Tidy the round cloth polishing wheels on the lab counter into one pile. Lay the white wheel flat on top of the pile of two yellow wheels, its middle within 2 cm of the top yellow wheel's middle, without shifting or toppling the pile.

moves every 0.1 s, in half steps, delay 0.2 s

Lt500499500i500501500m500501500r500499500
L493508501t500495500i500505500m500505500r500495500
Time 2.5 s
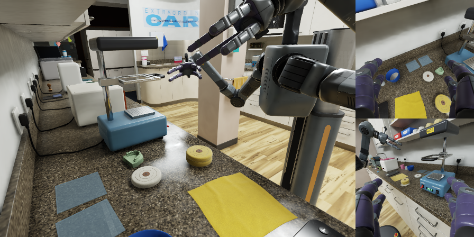C521 R507537524481514403403509520151t522413676i522587676m478587676r478413676e608591587 L515500371417549474481520596151t522588676i522412676m478412676r478588676e634533335

L479520502501502498500i500505500m500505500r500495500
L467534501502506496500t500496500i500505500m500505500r500495500
L453546501502508495500t500497500i500504500m500504500r500496500
L445558502505510494500t500499500i500501500m500501500r500499500
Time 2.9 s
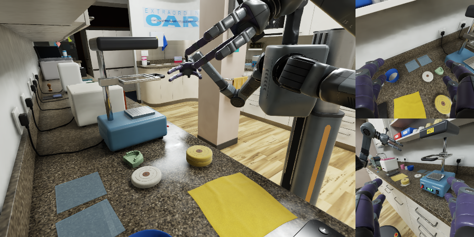C521 R507537525481514403403509520151t522413676i522587676m478587676r478413676e608591587 L511504371417551476484519597145t522582676i522418676m478418676r478582676e634532335

L437570503506514492500t500494502i500511503m500511503r500489503e491500496
L436578502507516490500t500499500i500501500m500501500r500499500
L436582502508518488500t500495501i500510502m500510502r500490502
L439586504508520488500t500503499i500496499m500496499r500504499
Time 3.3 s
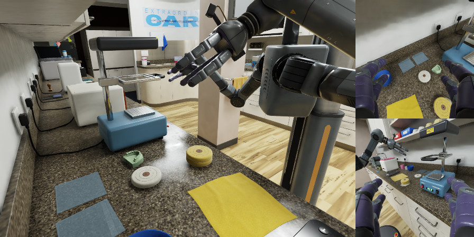C521 R507537525481514403403509520151t522413676i522587676m478587676r478413676e608591587 L497519372419557486494516599134t522578677i522425678m478425678r478575678e632531334

L441586504508522486500t500502499i500496498m500496498r500504498e475496491
L444588503508522486500i500494498m500494498r500506498e469498491
L446592502508520488500e468492492
L450594504508518488500e467492492
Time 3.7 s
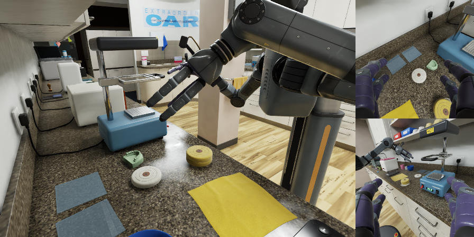C521 R507537525481514403403509520151t522413676i522587676m478587676r478413676e608591587 L484539373425566502511510599139t522580676i522422676m478422676r478578676e626529332

L455592504508518488500e462496492
L461590504507516490500e466494493
L465586504506512492500e470496493
L472578505504510495500e471498496
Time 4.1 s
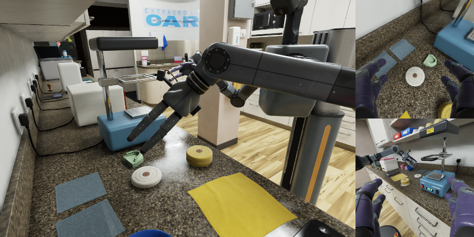C521 R506537524481514403403509520151t522413676i522587676m478587676r478413676e608590587 L474560374433572515524503597140t522580676i522421676m478421676r478579676e618527331

L476570505502508496500e473498497
L483560503501504498500e481502498
L488552503e483500499
L490540502
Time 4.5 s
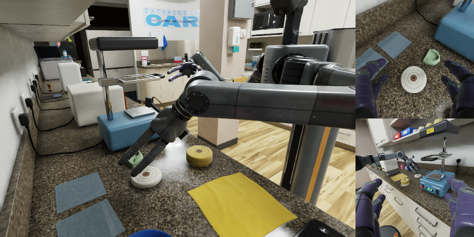C521 R506537524481514403403509520151t522413676i522587676m478587676r478413676e608591587 L469576375436574520530500595140t522580676i522421676m478421676r478579676e612527330

L494530504
L497518503
hold
hold
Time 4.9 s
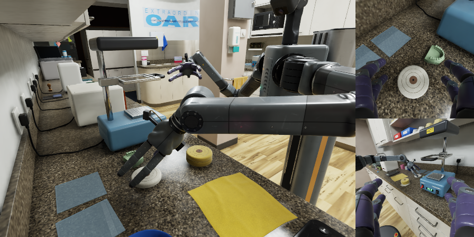C521 R506537524481514403403509520151t522413676i522587676m478587676r478413676e608591587 L467583376436574520530500595140t522580676i522421676m478421676r478579676e609526330

hold
hold
L500512496t500493500i500505500m500505500r500495500
L499524493t500486500i500512500m500512500r500488500
L501528494i500512500m500512500r500488500
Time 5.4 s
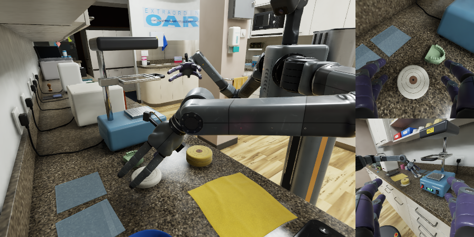C521 R507537524481514403403509520151t522413676i522587676m478587676r478413676e608591587 L467583376436574520530500595139t522580676i522421676m478421676r478579676e610526330

L501524498i500512500m500512500r500488500
L500514500t500496500i500512500m500512500r500488500
L502506501t500497500i500512500m500512500r500488500
Lt500495500i500511500m500511500r500489500
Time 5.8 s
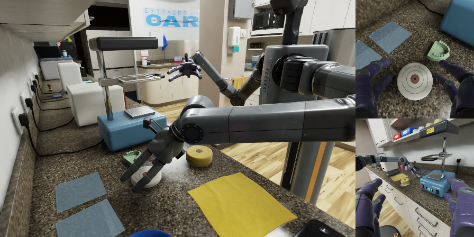C521 R507537524481514403403509520151t522413676i522587676m478587676r478413676e608591587 L467589375436574520530500596111t522566676i522436676m478436676r478564676e609526330

Lt500492500i500505500m500505500r500495500
L500500500t500491500i500504500m500499500r500500501
L500498500t500499500i500501500m500501500r500499500
L500486500t500502500i500506500m500507500r500493500
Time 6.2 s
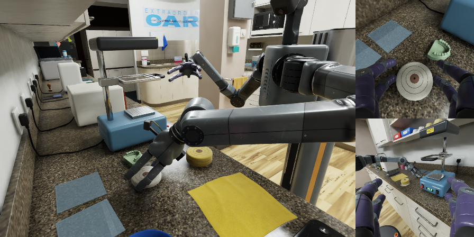C521 R507537524481514403403509520151t522413676i522587676m478587676r478413676e608591587 L467589375436574520530500596093t522559676i522447676m478444676r478556676e609526330

L500472500t500501501i500508500m500510500r500490500
L505456502500504500500t500496500i500510499m500512499r500488499e508506501
L514448508501506498500m500512500e513508501
L531452518501508498500e525504502
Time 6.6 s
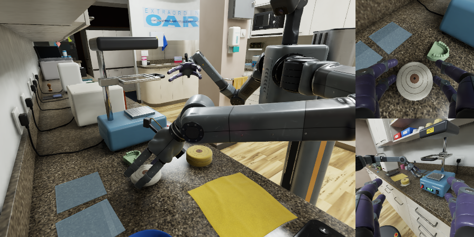C521 R506537524481514403403509520151t522413676i522587676m478587676r478413676e608591587 L467585375436574520530500595086t522558676i522453676m478445676r478555676e610526330

L547464528500510500500e537504506
L552478530500510500500e543504506
L549488528500510500500e541506507
L540496522500508500500
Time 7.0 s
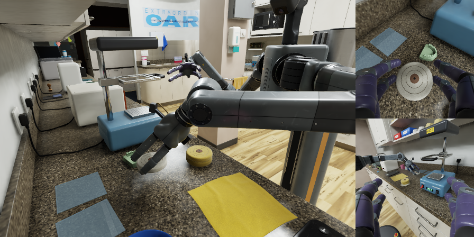C521 R506537524481514403403509520151t522413676i522587676m478587676r478413676e608591587 L475575379438574524536500593077t522554676i522458675m478445676r478555676e618527331

L531498518
L519502511501502498500
hold
hold
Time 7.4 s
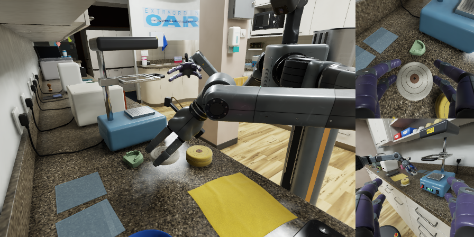C521 R507537524481514403403509520151t522413676i522587676m478587676r478413676e608590587 L484575384438574527540500592077t522554676i522458675m478445676r478555676e624528332

hold
hold
hold
L511496509500504500500
